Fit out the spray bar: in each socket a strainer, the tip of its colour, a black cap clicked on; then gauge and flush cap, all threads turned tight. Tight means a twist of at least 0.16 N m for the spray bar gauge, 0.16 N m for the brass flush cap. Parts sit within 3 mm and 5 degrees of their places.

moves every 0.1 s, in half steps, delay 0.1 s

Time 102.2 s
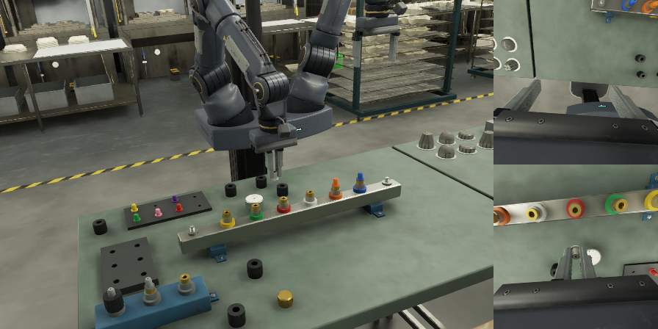C524 R509622497500600501406501465012e471514547 L585567560500600500406500465110e583497638

R578486472
R564488477
R547492482
R533494489
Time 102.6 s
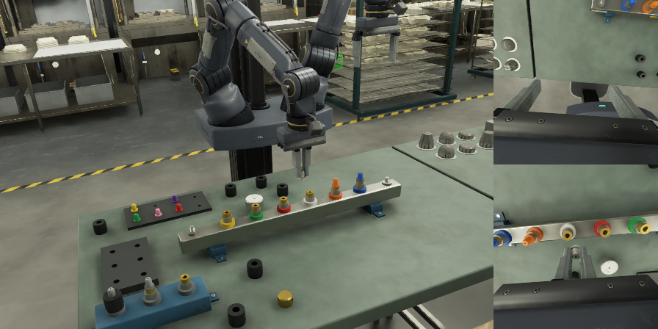C524 R525619491500600500406501465012e481520544 L585567561500600500406500465110e583497638

R518496494
hold
hold
hold
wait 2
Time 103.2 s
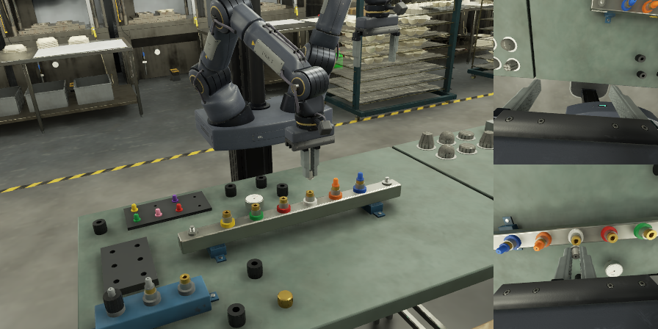C524 R528619490501600500406501465012e484523543 L585567561500600500406500465110e583497638

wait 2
R496516501500500502500
R496532501
R496538501
R498530502498500500500
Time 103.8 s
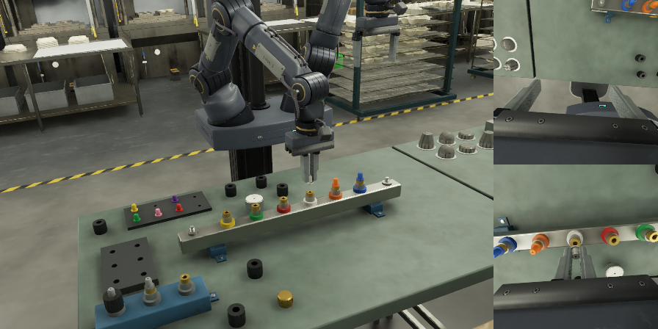C524 R528623489500600500406500465012e485524542 L585567561500600500406500465110e583497638

R498522502
R500518502
R500512502
R500508502
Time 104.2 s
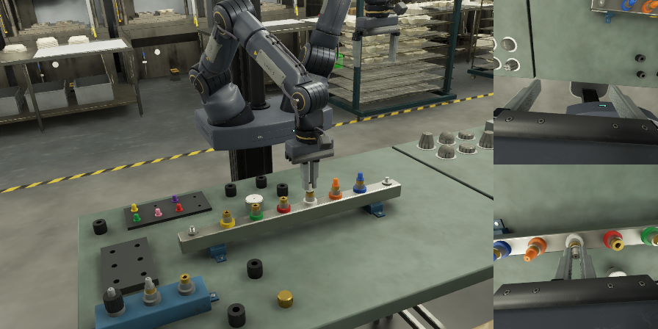C524 R528628489500600500406500465012e486526541 L585567561500600500406500465110e583497638

hold
hold
hold
R498498502500500500510
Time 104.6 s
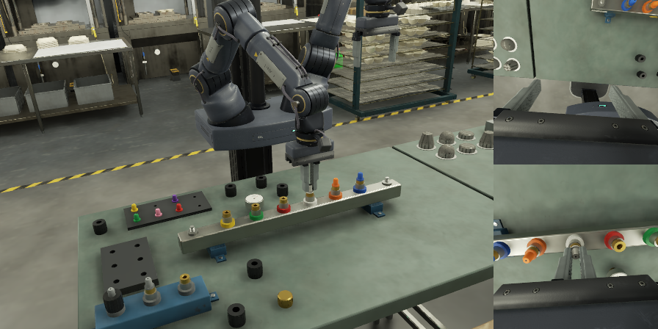C524 R528629489500600500406500465012e486527540 L585567561500600500406500465110e583497638

R498498502500500500505
hold
hold
hold
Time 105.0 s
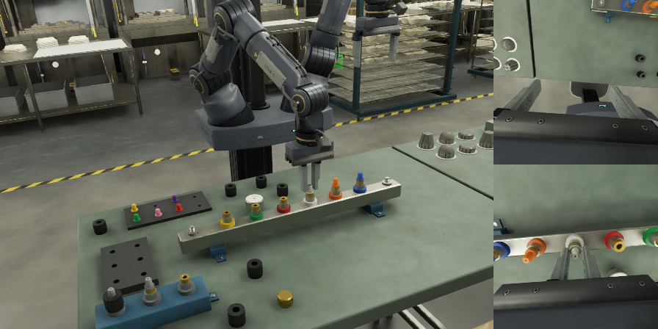C524 R528629489500600500406500465018e486527540 L585567561500600500406500465110e583497638

hold
R500488502500500500510
R500470502
R482460506
R452462514
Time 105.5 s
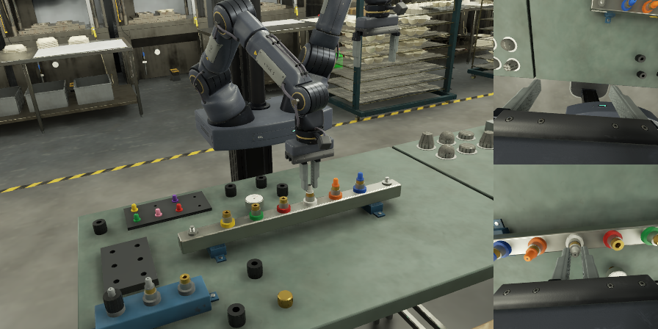C524 R528626489500600500406500465017e486526541 L585567560500600500406500465110e583497638

R418472521
R398486527
R387498530
R385506530e425470516
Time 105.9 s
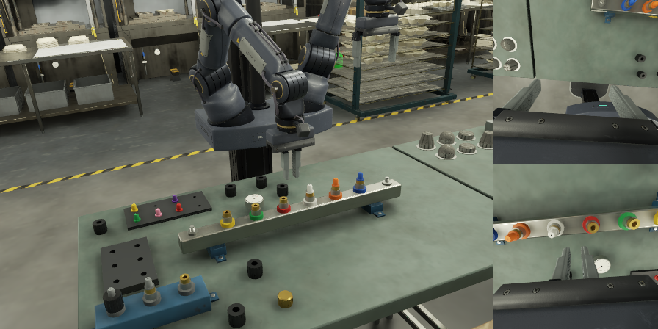C524 R514621493500600499406500465017e476517545 L585567561500600500406500465110e583497638

R383510532
R384512532
R386512532
R384516532
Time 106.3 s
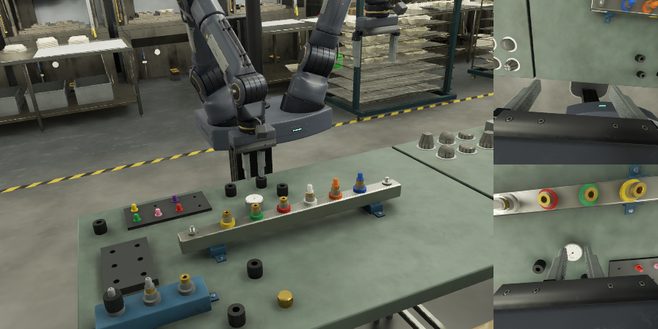C524 R491623499500600499406500465027e461511549 L585567560500600500406500465110e583497638

R387518530
R389522531
R389524529
R387530530
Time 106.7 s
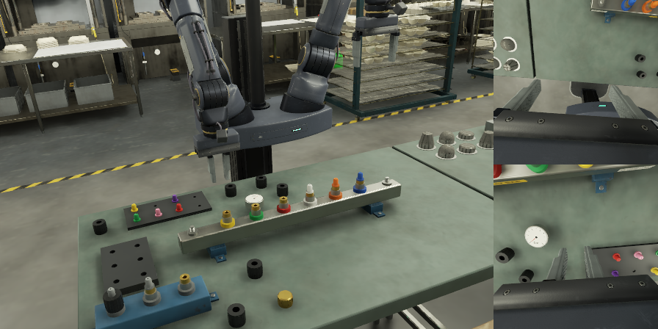C524 R470626505500600499406500465027e449509554 L585567561500600500406500465110e583497638

R396532528
R408534527
R426534521
R443536516
